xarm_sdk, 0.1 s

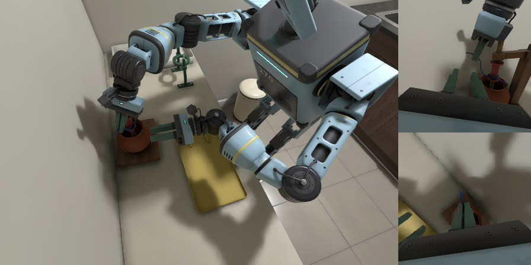R 743 -40 233, 42 13 -90, 73 -64 24, 3. L 654 28 222, 96 -28 -6, -28 -93 -24, 30. Base. Camera 716 418 765, -30 -49 -82, -88 48 3
right.set_servo_cartesian([743.2, -39.5, 233.3, 164.8, -21.5, 54.2])
right.set_gripper_position(20)
left.set_servo_cartesian([653.7, 27.5, 222.1, -102.9, -75.5, -93.6])
left.set_gripper_position(232)
base.move(0.0, 0.0, 0.0)

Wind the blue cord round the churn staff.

right.set_servo_cartesian([750.6, -60.0, 241.3, 171.8, -25.3, 34.4])
right.set_gripper_position(0)
left.set_servo_cartesian([625.0, 8.9, 220.6, -144.6, -83.5, -54.5])
